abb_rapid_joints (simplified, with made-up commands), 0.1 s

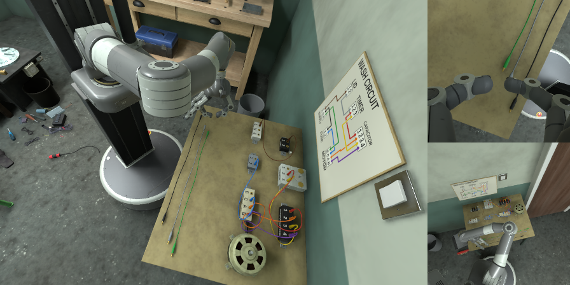R joints 9 74 81 131 129 -116 105, 363 253 97, 28 -27 -92, -60 -80 5, 15, tips 0 -20 158, 30 125 157, 0 18 160, -30 125 157. Torso joints 775. Base. Camera 706 -200 760, -31 45 -84, 71 70 11
MoveAbsJ [9.5,73.7,81.2,130.7,129.2,-116.0,104.8], v10, fine, tool0;
g_MoveTo 14.7;
Set_thumb [0.0,-20.3,157.8];
Set_index [30.3,125.0,156.5];
Set_middle [0.0,17.6,159.9];
Set_ring [-30.3,124.9,156.8];
Set_torso [775.0];
Set_base [0.0,0.0,0.0];

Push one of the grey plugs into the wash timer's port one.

MoveAbsJ [5.8,72.6,78.0,130.2,131.3,-112.3,114.3], v200, fine, tool0;
g_MoveTo 14.6;
Set_thumb [0.0,-20.2,157.9];
Set_index [30.3,124.3,157.1];
Set_middle [0.0,18.1,159.9];
Set_ring [-30.3,124.3,157.0];
Set_base [-0.1,0.0,0.0];
